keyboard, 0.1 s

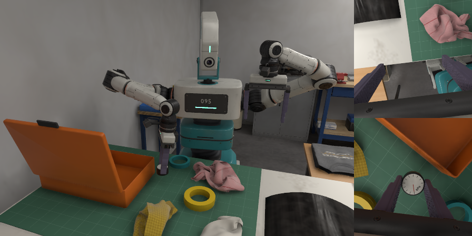R -67 556 927, -14 99 -3, -17 0 98, 48. L 335 349 947, 0 100 1, -95 0 32, 126. Base. Camera 629, 0 34 94, 100 1 0

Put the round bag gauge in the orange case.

R> a11 r19 w1 x10
